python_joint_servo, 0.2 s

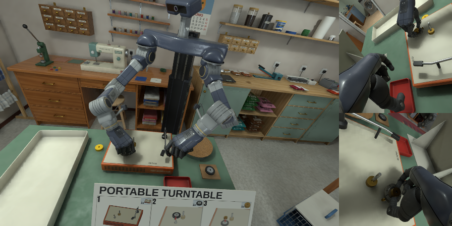R joints 12 60 -47 53 69 -78 -56, 597 -31 63, 1 -1 -100, 19 98 -1, 13, tips 18 27 107, 18 66 108, 7 43 65, -10 41 58, -22 40 53. L joints 40 58 -46 80 65 -87 -30, 571 209 152, 0 -1 -100, -65 76 -1, 39, tips 15 -10 115, 15 -84 116, 6 -43 74, -10 -40 66, -21 -39 60. Torso joints 571. Base. Camera 1001 256 634, -80 -21 -56, -35 93 14
right.servo_j([0.210, 1.039, -0.818, 0.928, 1.209, -1.356, -0.974])
right.gripper.move(0.013)
right.move_thumb(0.018, 0.027, 0.107)
right.move_index(0.018, 0.066, 0.108)
right.move_middle(0.007, 0.043, 0.065)
right.move_ring(-0.010, 0.041, 0.058)
right.move_little(-0.022, 0.040, 0.053)
left.servo_j([0.704, 1.018, -0.807, 1.393, 1.141, -1.524, -0.529])
left.gripper.move(0.039)
left.move_thumb(0.015, -0.010, 0.115)
left.move_index(0.015, -0.084, 0.116)
left.move_middle(0.006, -0.043, 0.074)
left.move_ring(-0.010, -0.040, 0.066)
left.move_little(-0.021, -0.039, 0.060)
torso.move(0.571)
base.move(0.000, 0.000, 0.000)

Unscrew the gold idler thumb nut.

right.servo_j([0.283, 0.914, -0.861, 1.204, 0.908, -1.231, -0.399])
right.gripper.move(0.014)
right.move_thumb(0.017, 0.026, 0.106)
right.move_index(0.017, 0.067, 0.108)
right.move_middle(0.007, 0.043, 0.071)
right.move_ring(-0.010, 0.041, 0.060)
right.move_little(-0.022, 0.040, 0.056)
left.servo_j([0.704, 1.018, -0.808, 1.392, 1.141, -1.523, -0.530])
left.move_thumb(0.015, -0.009, 0.115)
left.move_middle(0.006, -0.044, 0.074)
